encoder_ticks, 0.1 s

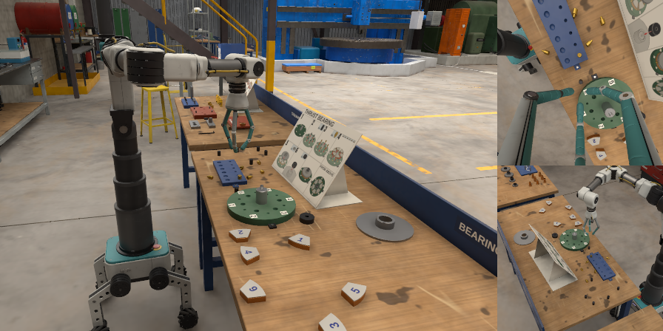R joints 110 83 -113 111 -89 86 -98, 398 -397 1001, -1 0 -100, 57 -82 -1, 30, tips 0 -21 200, 18 11 200, -18 11 200. Torso joints 418. Base. Camera 66 -1620 1434, 27 89 -37, 96 -29 1
3304,2996,759,3307,1032,3028,935,30,0,-21,200,18,11,200,-18,11,200,418,0,0,2048

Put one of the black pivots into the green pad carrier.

3226,2980,692,3279,979,2890,1050,30,0,-21,200,18,11,199,-18,11,199,420,0,0,2048
